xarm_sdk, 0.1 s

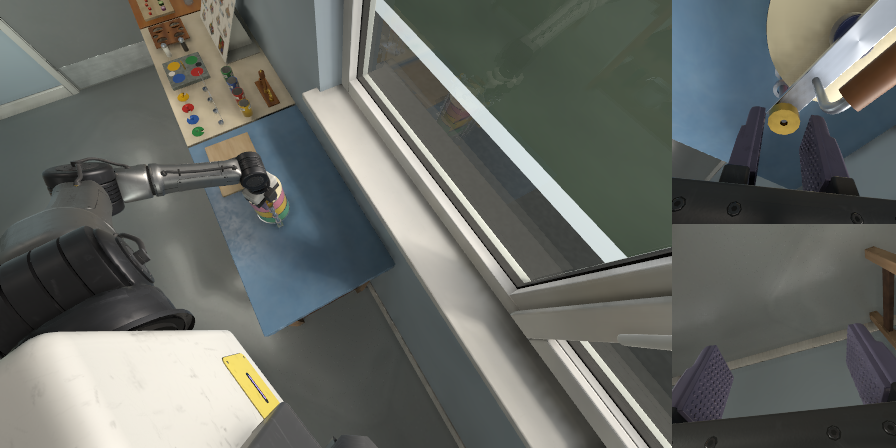R -288 -111 166, 0 0 -100, 42 91 0, 94. L 304 472 223, 0 0 -100, 98 21 0, 31. Base. Head 46 69. Camera 199 40 1003, 25 26 -93, 72 -69 0
right.set_servo_cartesian([-287.8, -110.9, 166.0, -179.9, 0.2, 155.0])
right.set_gripper_position(850)
left.set_servo_cartesian([303.8, 472.3, 222.9, 180.0, 0.0, 102.2])
left.set_gripper_position(284)
base.move(0.0, 0.0, 0.0)
head.move(46.4, 68.8)

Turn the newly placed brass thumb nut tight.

right.set_servo_cartesian([-287.6, -110.8, 166.0, -179.9, 0.2, 155.0])
left.set_servo_cartesian([303.9, 472.5, 222.9, 180.0, 0.0, 131.2])
base.move(0.0, 0.1, 0.0)
